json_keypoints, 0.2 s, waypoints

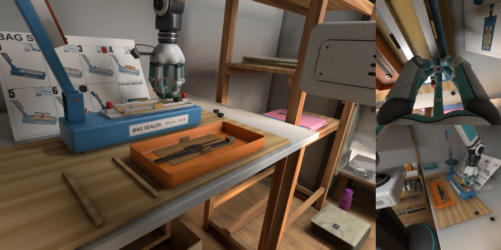R 634 85 113, 0 0 -100, 40 -92 0, 22, tips 0 -18 147, 18 -6 148, 11 15 147, -11 16 147, -17 -6 147. Base. Camera 34 494 264, 72 -61 -33, -63 -78 6
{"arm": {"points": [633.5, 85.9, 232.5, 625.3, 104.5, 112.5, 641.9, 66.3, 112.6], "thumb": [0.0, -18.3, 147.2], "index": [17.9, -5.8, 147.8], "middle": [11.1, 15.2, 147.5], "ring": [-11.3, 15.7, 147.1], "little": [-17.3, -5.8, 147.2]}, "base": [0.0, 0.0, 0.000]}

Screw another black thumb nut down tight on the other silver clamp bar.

{"arm": {"points": [633.5, 85.9, 232.1, 628.4, 96.4, 112.1, 638.0, 74.2, 112.2], "thumb": [0.0, -7.3, 140.2], "index": [1.0, -0.8, 136.8], "middle": [1.1, 1.2, 136.5], "ring": [-1.3, 2.7, 137.1], "little": [-2.3, -0.8, 137.2]}, "base": [-0.1, 0.1, 0.000]}
